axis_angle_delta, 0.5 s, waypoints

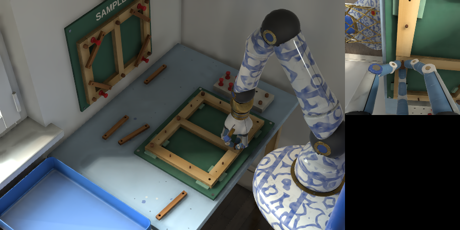R 364 -52 47, 0 0 -100, 91 -40 0, 9, tips 0 -12 146, 12 6 146, -10 6 146. Base. Camera -116 966 1352, 41 -55 -72, -80 -59 0

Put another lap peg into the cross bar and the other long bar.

position: -0.1 0.0 -1.3; rotation: -0.29 -0.96 -0.03 0.1; gripper: 0.0; thumb: 0.0 1.2 -0.7; index: -1.5 -0.9 -0.9; middle: 1.6 -0.9 -1.0
base: 0.0 0.0 0.0
